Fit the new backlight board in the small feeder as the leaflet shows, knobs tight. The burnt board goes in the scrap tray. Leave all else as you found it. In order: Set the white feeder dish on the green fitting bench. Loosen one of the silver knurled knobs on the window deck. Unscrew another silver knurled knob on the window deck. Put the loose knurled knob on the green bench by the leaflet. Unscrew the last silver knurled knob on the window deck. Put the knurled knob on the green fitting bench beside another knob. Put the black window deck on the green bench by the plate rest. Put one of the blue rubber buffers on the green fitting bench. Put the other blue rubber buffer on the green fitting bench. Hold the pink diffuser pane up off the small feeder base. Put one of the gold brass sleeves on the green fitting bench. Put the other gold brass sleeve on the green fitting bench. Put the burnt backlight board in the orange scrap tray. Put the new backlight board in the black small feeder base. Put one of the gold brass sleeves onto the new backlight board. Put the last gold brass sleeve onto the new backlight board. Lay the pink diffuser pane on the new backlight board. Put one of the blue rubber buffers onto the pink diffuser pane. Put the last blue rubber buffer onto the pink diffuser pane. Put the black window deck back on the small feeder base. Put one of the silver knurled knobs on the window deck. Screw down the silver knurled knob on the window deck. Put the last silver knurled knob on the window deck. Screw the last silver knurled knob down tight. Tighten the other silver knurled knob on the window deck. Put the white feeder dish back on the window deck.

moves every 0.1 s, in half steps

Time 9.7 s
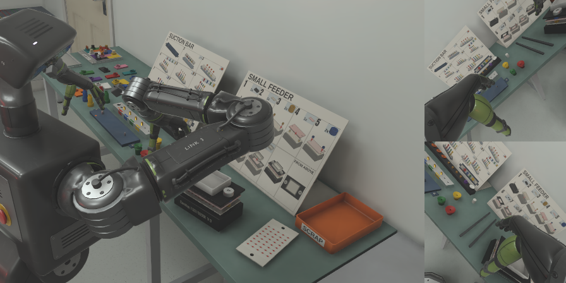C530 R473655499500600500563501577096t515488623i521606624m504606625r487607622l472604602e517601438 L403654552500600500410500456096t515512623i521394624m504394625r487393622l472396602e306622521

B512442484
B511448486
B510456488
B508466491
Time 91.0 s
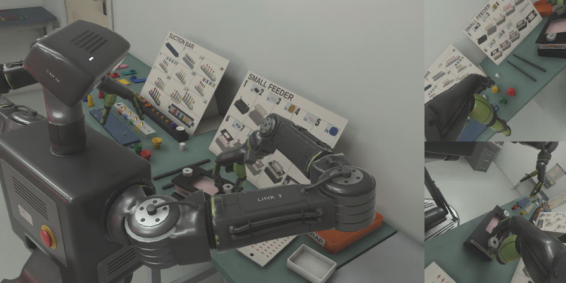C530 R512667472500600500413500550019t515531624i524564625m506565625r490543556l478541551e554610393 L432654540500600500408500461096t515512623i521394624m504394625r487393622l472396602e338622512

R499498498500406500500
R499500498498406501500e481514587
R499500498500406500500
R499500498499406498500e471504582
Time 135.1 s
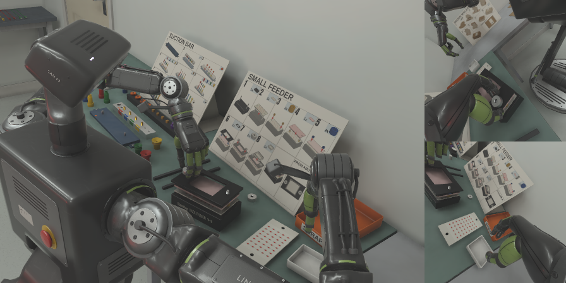C530 R554654429500600500529500596040t515519624i523574625m506574625r490540566l479540559e537624333 L484666493500600500447500585033t514477624i524429626m507429625r490460566l478461560e404618536

L498498501500614500500e597516482
L500498500500610500500
L500498500503576501500
L497498499503532501500
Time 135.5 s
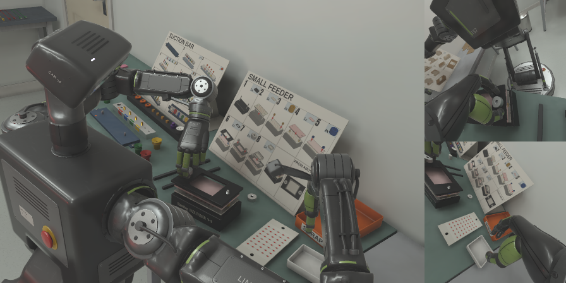C530 R554654429500600500529500596040t515519624i523574625m506574625r490540566l479540559e537625333 L484666493500600499527501596033t514477624i524429626m507429625r490460566l478461560e422621532

hold
hold
hold
hold
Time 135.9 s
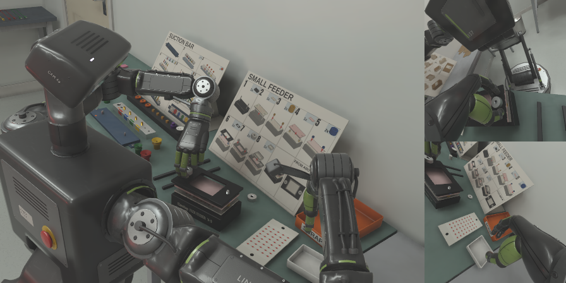C530 R554654429500600500529500596040t515519624i523574625m506574625r490540566l479540559e537625333 L484666493500600500529500596033t514477624i524429626m507429625r490460566l478461560e423621532

L500500500
hold
hold
hold
L498498501500498500500t501496500i500506500m500505500
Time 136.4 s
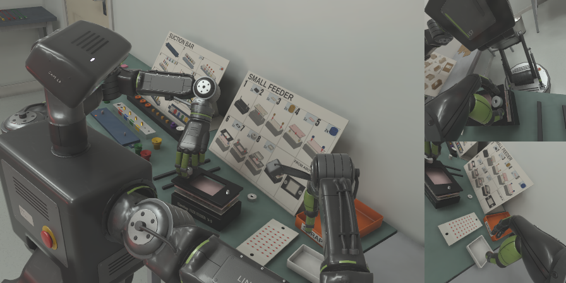C530 R554654429500600500529500596040t515519624i523574625m506574625r490540566l479540559e537625333 L484666493500600500529500596033t514477624i524430626m507429625r490460566l478461560e423621531

L498498501500496500500
L497498499500494500500t500496500i500506499m500505500
L497498499500488500500t500497500m499500500
L497498499500468500500t500497500i500501500m500499500e475494509
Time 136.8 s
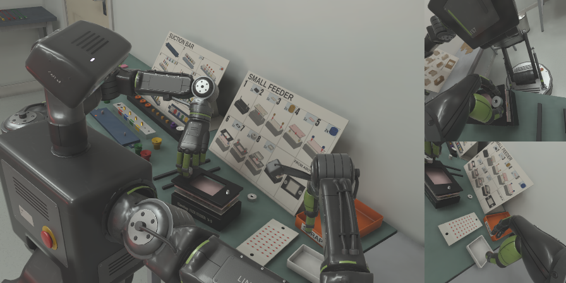C530 R554654429500600500529500596040t515519624i523574625m506574625r490540566l479540559e537625333 L484666493499600500521500598024t515473624i524435625m506433625r490460566l478461560e422621532

L498498501501448497500t501496499i500502499m500503499
L497496499501430497500t502486496i499508498m500508497r500500497l501499498
L497496499499416498500t503477492i498513496m499513495e425488516
L497496499499410498500t503472489i497516495m499515494r500500497l501500497
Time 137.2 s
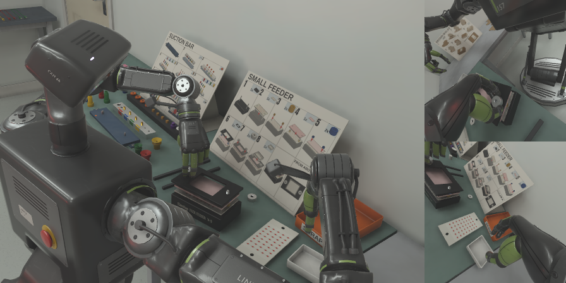C530 R554654429500600500529500596040t515519624i523574625m506574625r490540566l479540559e537624333 L484666493500600500475500597020t515470623i524436625m506434625r490460564l479460558e409619535

L497494499499410498500m499515494r500500497l500500498
L500494500499412498500t503472489i497516495m500516494r500500497l500500498e437464501
L500494500501412497500t503473490r500500497l500500498
L500496500501418497500t502475491i498514495m500514495r500500497l501499498e466442490
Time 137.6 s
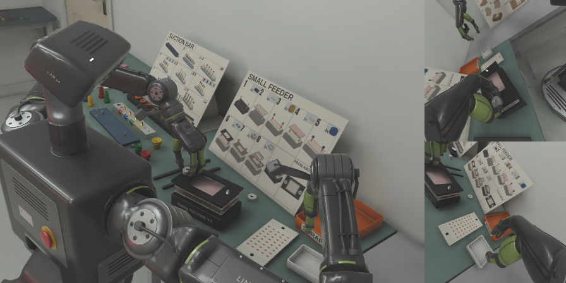C530 R554654429500600500529500596040t515519624i523574625m506574625r490540566l479540559e537625333 L484666493500600501417500555019t516470624i524438625m507435625r490460560l479460555e396612536

L499496503499424498500t501479493i498511496m499512495l500499498
L498496501500426500500t501483495i498508497m499509496r500499497l500499498
L498500501500428500500t500487496i498507498m499507497l500500498e510486496
L498500501500426500500t500489497i498506498l500499498e521510504
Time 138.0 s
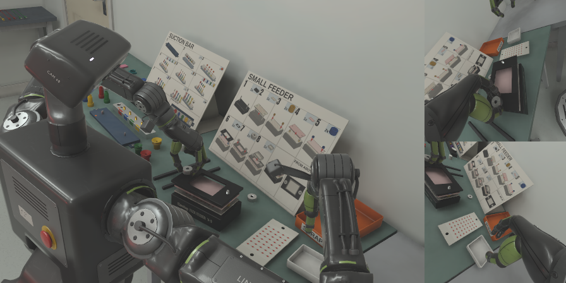C530 R554654428500600500529500596040t515519624i523574625m506574625r490540566l479540559e537624333 L484666493500600500401500512020t516471624i524437625m506435625r490459557l479459552e395604534

L498498504500420500500i499506498m500506498r499499499
L498498504499414498500t500487496i499508497m500508497
L499498503501410497500t500482494i498511496m500510496r500499499
L499498503500408500500t500480493i498512496m500511495r500498499e591472477
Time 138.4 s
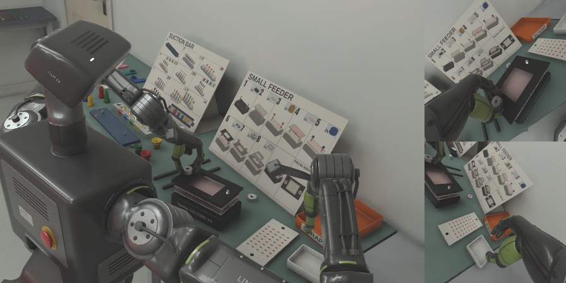C530 R554654428500600500529500596040t515519624i523574625m506574625r490540566l479540559e537624333 L484666493500600500417500445020t516471624i524437625m506435625r490458556l478458551e406603533

L498498504500408500500t500477492i498512496m500512495
L498498504500408500500t500476491i498513496e594464458
L498498504500408500500
L498498504501410502500t500477492i497511497e579474453
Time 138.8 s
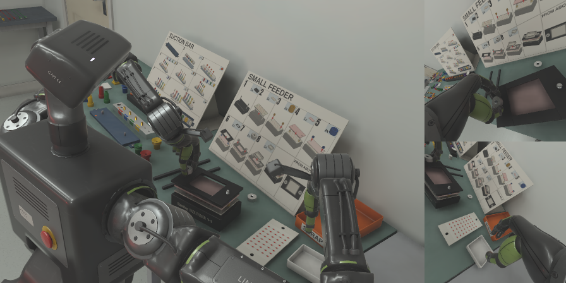C530 R554654428500600500529500596040t515519624i523574625m506574625r490540566l479540559e538624333 L484666493500600499462500407019t516471624i524438625m507436625r490457556l478458551e425597525

L495500503501410502500t500478493i498509497m499510496e570460445
L496498505500410500500t500481494m499509497e558470450
L495498503500410500500t499483495i499507498m500507498e549478453
L495500503500408500500t499485495i498506498e543474452
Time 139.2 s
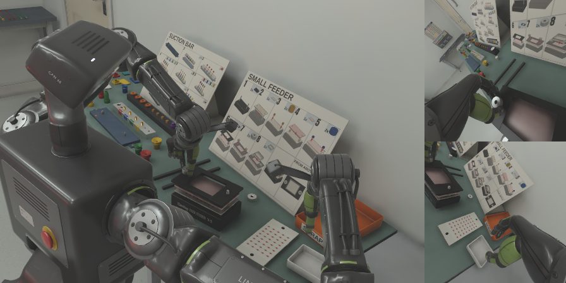C530 R554654429500600500529500596040t515519624i523574625m506574625r490540566l479540559e538624333 L484666493500600500536500407020t515472624i524438625m506436625r490457556l478458551e438591515

L495500503500408500500t499486496i499505499m500506498e535468450
L495500503498414501500t499488497i499504499m500505498e529454440
L495498503498444501500t500486497e518458449
L496494500500478500500
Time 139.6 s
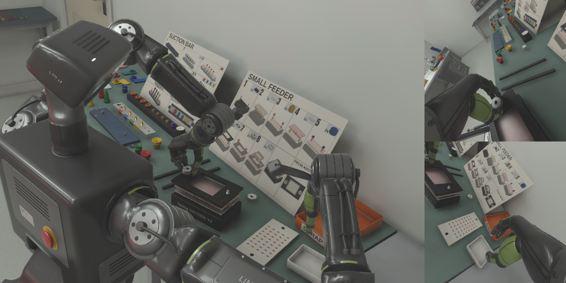C530 R554654429500600500529500596040t515519624i523574625m506574625r490540566l479540559e538624333 L485666493500600500576501435021t514473624i524438625m507436625r490457556l478458551e444583504

L496494500t501486496
L496494500t501487497
Lt501488497i499503499
Lt501490497i499503499m500504498
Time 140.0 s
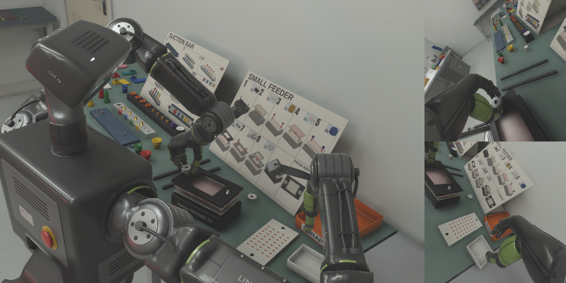C530 R554654429500600500529500596040t515519624i523574625m506574625r490540566l479540559e538624333 L484665493499600500577501436021t514472624i524438625m507435625r490457556l478458551e444582503

L498500501499500498500t501492498i499503499
hold
L497496499t501489497i499505498m499506498
L497484499500502500500t501490497
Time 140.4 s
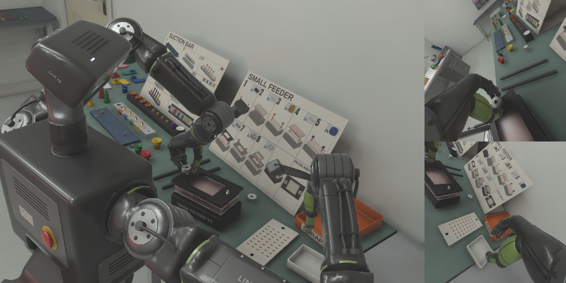C530 R554654429500600500529500596040t515519624i523574625m506574625r490540566l479540559e538624333 L484665493500600500577500436021t514472624i524437625m506435625r490457556l478458551e443582503

L501472502500508500500t501491498i499504499m500505499
L510466505500534500500t501492498
L521468511500562500500i499503499
L527480514500584500500e475482506
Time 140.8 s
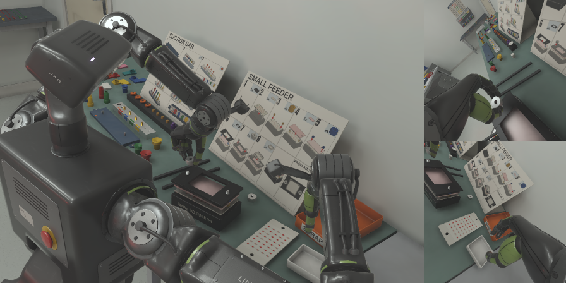C530 R554654429500600500529500596040t515519624i523574625m506574625r490540566l479540559e538624333 L487659494500600500559500419021t515472624i523437625m507435626r490457556l478458551e440579503

L531492516498596501500t501491498i499504499e468488517
L531496516500600500500t501490498i500505499m499506498e460494527
L531498516500600500500e453502538
L533498515500602500500e446508545
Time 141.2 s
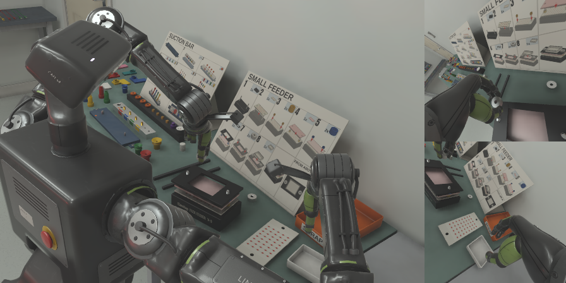C530 R554654429500600500529500596040t515519624i523574625m506574625r490540566l479540559e538624333 L494658498499600500491500400021t515471624i524437625m506435626r490457556l478458551e432577509

L533500515499602498500e440518551
L533500515499602498500e437528553
L531500516500600500500e439536554
L529500517500594500500e447540547
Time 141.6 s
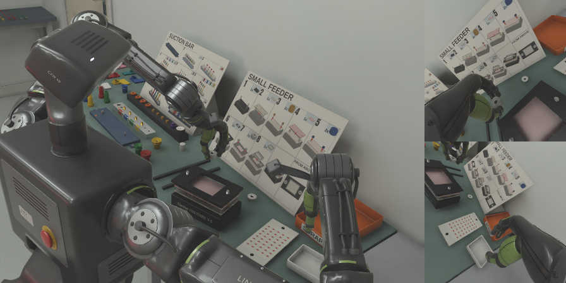C530 R554654429500600500529500596040t515519624i523574625m506574625r490540566l479540559e537624333 L502658502499600501419499441020t515471624i524437625m506435626r490457556l478458551e419582520

L528498515497588499500e459542540
L526498512497582499500e472546534
L525498513499576498500e485548528
L525500513499570498500e496560528
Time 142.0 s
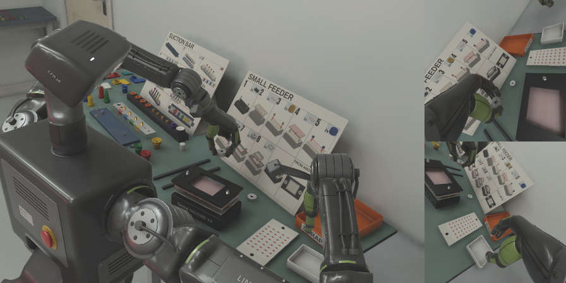C530 R554654429500600500529500596040t515519624i523574625m506574625r490540566l479540559e537624333 L508658504499600501401499490020t515471624i524437625m506435626r490457556l478458551e413592527

L525500513499570498500e510590531
L525506513499574498500e522614529
L523516514499574498500e540620515
L519548512500566500500e543610502
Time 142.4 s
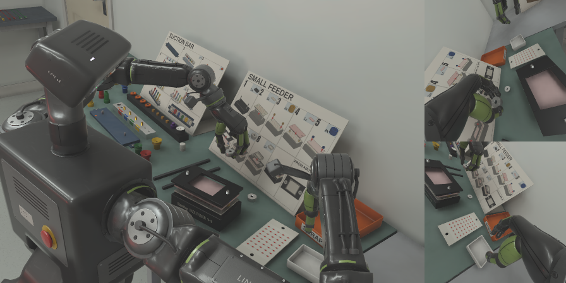C530 R554654429500600500529500596040t515519624i523574625m506574625r490540566l479540559e537624333 L514661508500600500412500547020t515471624i524437625m506435626r490457556l478458551e418613532

L514584508500554500500
L509600504500536500500
L504596502501520497500
L499580503502508499500
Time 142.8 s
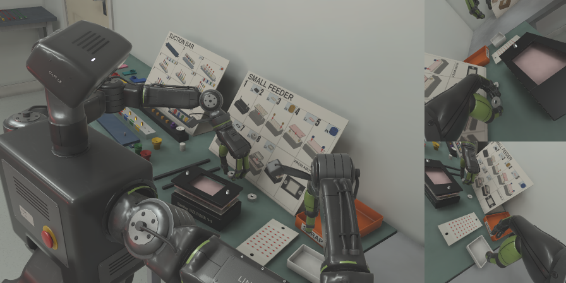C530 R554654429500600500529500596040t515519624i523574625m506574625r490540566l479540559e537625333 L516682509500600500425500566020t515471624i524437625m506435626r490457556l478458551e425631531

L498560501t501492498i499504499m501505498
L497540499t501494498i499503499m501504498e501514497
L497528499
L498512501
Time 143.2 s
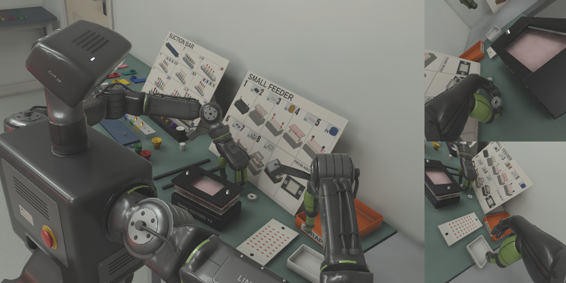C530 R554654429500600500529500596040t515519624i523574625m506574625r490540566l479540559e537624333 L516690509499600500425500566021t515472624i524437625m507435625r490457556l478458551e425635530

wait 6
L497496499
hold
hold
hold
Rt500493500i500507500m500507500 Lt500496499i499501499m500502499
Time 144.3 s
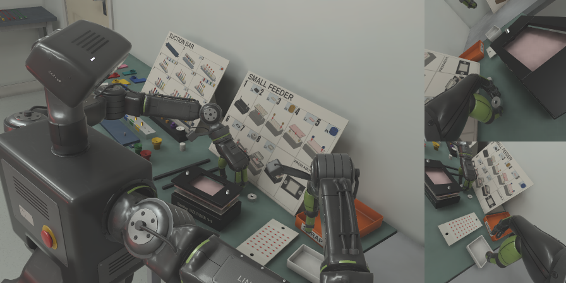C530 R554654429500600500529500596040t515519624i523574625m506574625r490540566l479540559e537624333 L516690509500600500425500566021t515472624i524437625m507435625r490457556l478458551e425636530

Lt500499500i500501500m500501500
Lt500502500i500498500m500498500
Lt500504500i500496500m500496500
Lt500508500i500489500m500491500r500501502l500501501
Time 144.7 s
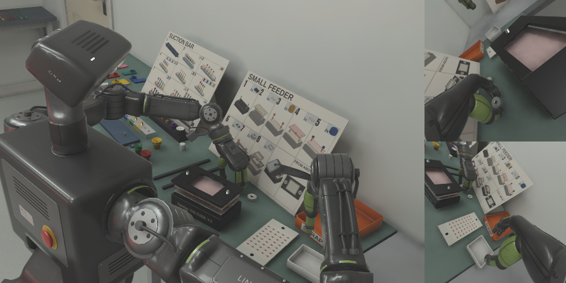C530 R554654429500600500529500596054t515513624i523581625m506581625r490540566l479540559e537624333 L516690509500600500425500566026t515475624i524435625m507433625r490457556l478458551e425636530

Lr500502504l501502503
L497496499500502500500t500504500r500503505l501503504
Lr500501506l500501505
L498490501r500500504
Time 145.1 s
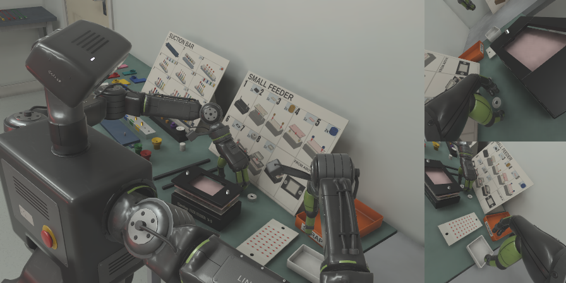C530 R554654429500600500529500596054t515512624i523581625m506581625r490540566l479540559e537624333 L516690508499600500425500567040t515481624i524426625m507425625r490460560l479461555e426635530

L497478502r500499503l500500502
L496458500r500500502l501500502
L496434500r500500502
R491498505500498500500 L496412500499498498500l500500502
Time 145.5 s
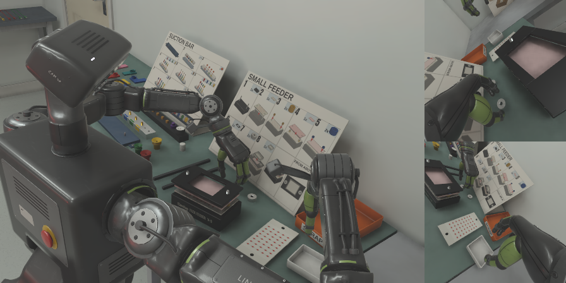C530 R554654429500600500529500596054t515512624i523581625m506581625r490540566l479540559e537624333 L516682509500600500425500567041t515481624i524426625m507425625r490459565l479461559e425632530

R482498516500488500500 L489398502500496500500r500501501l500500501e493444507
R465498531500476500500 L480394505500492500500e484442508
R448496549500462500500 L467396511500488500500e469446510
R434496564500448500500 L448414518500482500500e446456515
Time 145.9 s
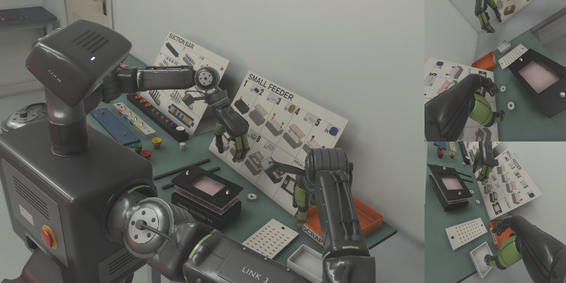C530 R547654435500600500512500599054t515512624i523581625m506581625r490540566l479540559e541619337 L512660510500600500422500562041t515481624i524426625m507425625r490460566l479461560e421620532

R424498575500440500500 L422444527500472500500e416466519
R418498581502438499500 L405472533500466500500e394478519
R417498582502436499500 L397488535500462500500
R417496582500436500500e527444613 L397496535498460501500
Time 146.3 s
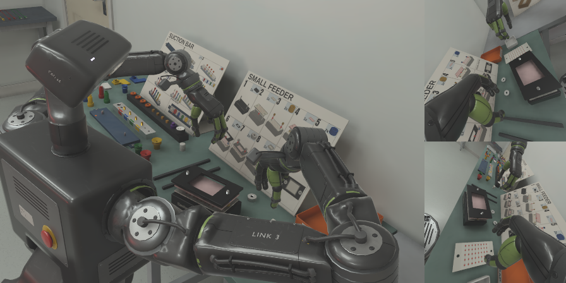C530 R533654450500600500473500596054t515512624i523581625m506581625r490540566l479540559e548606355 L496652516500600501411500545041t515481624i524426625m507425625r490460566l479461560e399615536

R418498581501436502500e522460620 L397500535498460501500
R422502579503438501500e516476624 L397498535500462500500
R426512571503442501500e509492621 L396498534500462500500
R442522555501454502500 L396498534500462500500
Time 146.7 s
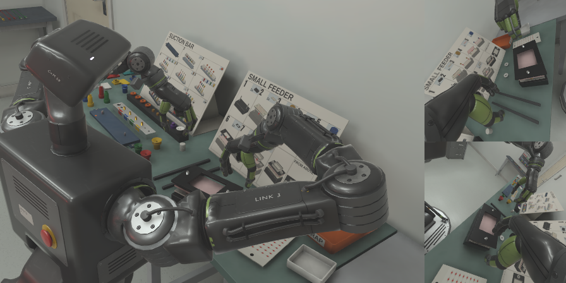C530 R517655467500600500432501574054t515512624i523581625m506581625r490540566l479540559e552599382 L474652524500600500401500517041t515481624i524426625m507425625r490460566l479461560e374616533

R465532531501474502500 L397498535500462500500
R486528511503490501500 L399496534500462500500
L398496533499460503500
R501502497500500500500 L402498532499462503500
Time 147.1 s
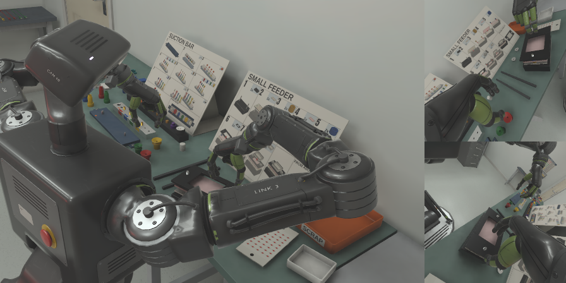C530 R510661473500600500420500561054t515512624i523581625m506581625r490540566l479540559e552602390 L449652533500600500401500484041t515481624i524426625m507425625r490460566l479461560e351620523

R501498497500500500500 L411498531500466500500
L424500526500470500500
R502498499 L445498518501478502500
L466498509501488502500
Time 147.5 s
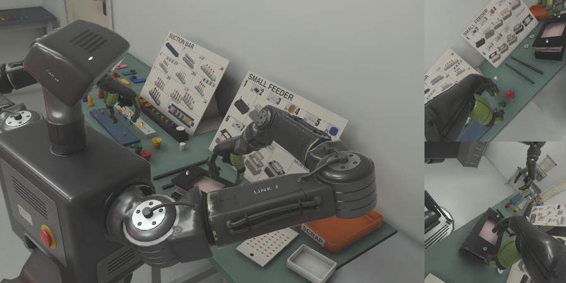C530 R510661473500600500420500560054t515512624i523581625m506581625r490540566l479540559e552602390 L433652539501600500407501463041t515481624i524426625m507425625r490460566l479461560e339623513

hold
L499498498
hold
hold
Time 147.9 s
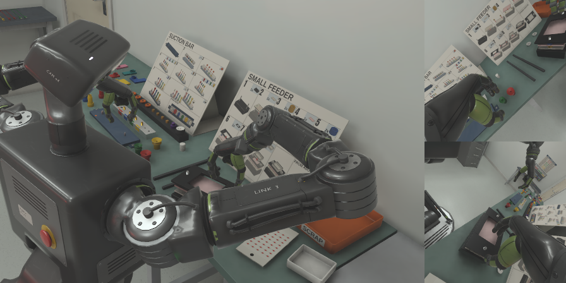C530 R510661473500600500420500561054t515512624i523581625m506581625r490540566l479540559e552602390 L431652539500600500408500461041t515481624i524426625m507425625r490460566l479461560e338624512

L499498498500498500500
hold
R502498496 L501498497
hold
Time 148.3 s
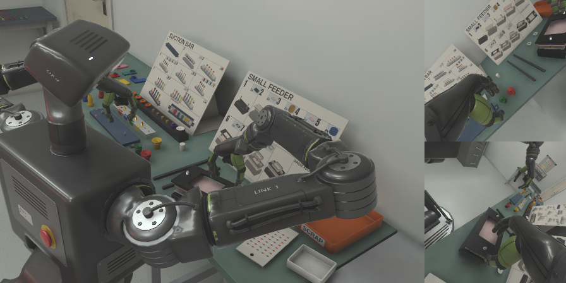C530 R510661473500600500420500561054t515512624i523581625m506581625r490540566l479540559e552602390 L431652539500600500408500460041t515481624i524426625m507425625r490460566l479461560e337624512

hold
R501500497
hold
hold
R501506494
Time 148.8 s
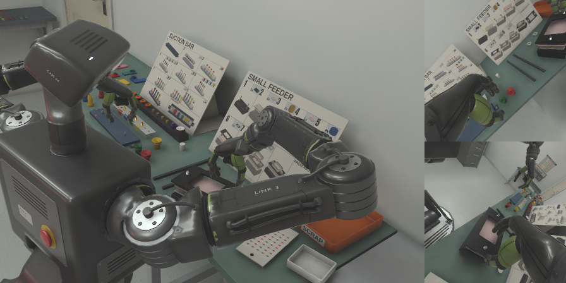C530 R510661473500600500420500561054t515512624i523581625m506581625r490540566l479540559e552602390 L431652539500600500408500460041t515481624i524426625m507425625r490460566l479461560e338624512

R505516492
R505530492
R501540494e502512503
R501538497
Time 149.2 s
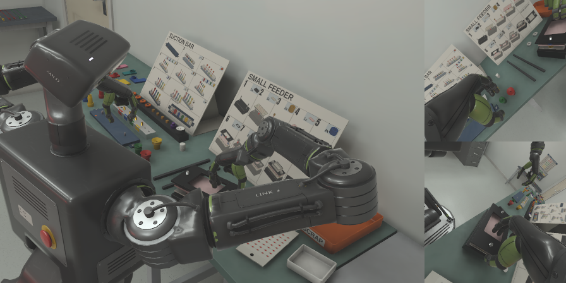C530 R511667472500600500420500561054t515512624i523581625m506581625r490540566l479540559e553605389 L431652539500600500408500460041t515481624i524426625m507425625r490460566l479461560e338624512

R501528497
R501516497
hold
hold
hold
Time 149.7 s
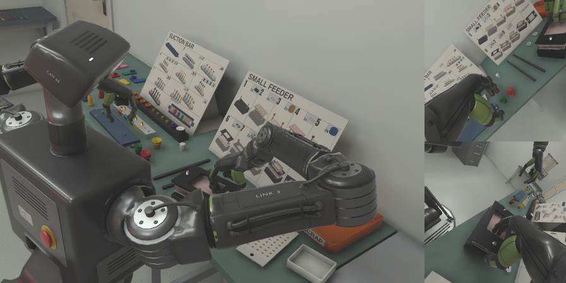C530 R511671472500600500420500560054t515512624i523581625m506581625r490540566l479540559e553607390 L431652539500600500408500460041t515481624i524426625m507425625r490460566l479461560e338624512

Rt500512500i500489500m500490500
Ri500488500m500489500
Rt500506500i500494500m500490500
Ri500499500m500499500
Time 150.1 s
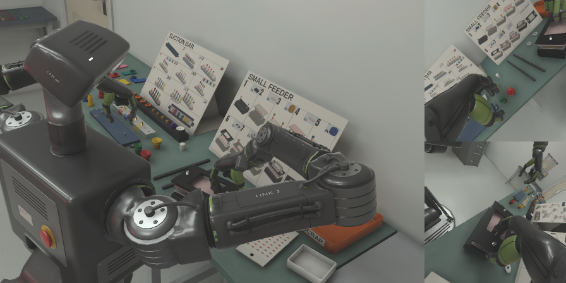C530 R511671472500600500420500560040t515520625i524574626m506574626r490540566l479540559e553607390 L431652539500600500408500460041t515481624i524426625m507425625r490460566l479461560e338624512

Rt501509498i500495499m500497499r500500499
Rt502520495i499490498m500492497r500500497l500500497
Rt502526493i499486497m500488496
Rr500500497
Rt502525493i499485497m499487496r500500497l500500498
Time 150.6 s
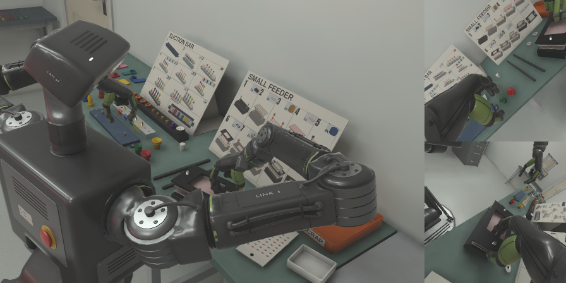C530 R511671472500600500420500560037t515522624i524574626m506574625r491540562l479540556e553607390 L431652539500600500408500460041t515481624i524426625m507425625r490460566l479461560e338624512

Rl501501498
Rr500500497l501501498
R501496497501498502500m500487496l500501498
R501492497502498503500r499501497l500500498
